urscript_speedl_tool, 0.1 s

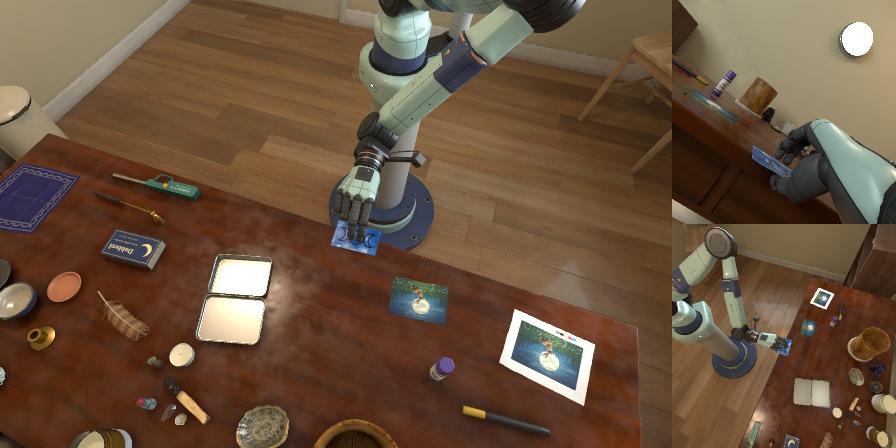R 33 664 385, -21 71 -68, -20 -71 -68, 20, tips 15 29 125, 24 64 125, 6 64 125, -10 40 66, -21 39 59. Camera 1423, -2 85 52, 100 2 0

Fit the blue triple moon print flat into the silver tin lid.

speedl(in_tool([-0.002, 0.052, -0.032, 0.00, 0.00, 0.00]), a=5)
rq_move(212)
set_thumb([0.000, 0.000, 0.000])
set_index([0.000, -0.029, 0.001])
set_middle([0.000, -0.026, 0.000])
set_ring([0.000, 0.000, 0.000])
set_little([0.000, 0.000, 0.000])
